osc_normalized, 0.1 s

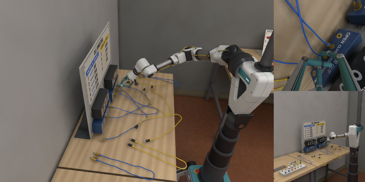R 684 -473 47, 56 -10 -82, 81 -14 57, 25, tips 0 41 169, 7 4 200, -7 4 200. Base. Camera 672 849 1052, -7 -79 -61, -100 6 3

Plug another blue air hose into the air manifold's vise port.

[0.000, 0.000, 0.000, 0.000, 0.000, 0.000, 0.67, 0.000, 0.000, 0.000, 0.000, 0.000, 0.000, 0.000, 0.000, 0.000, 0.000, 0.000, 0.000]
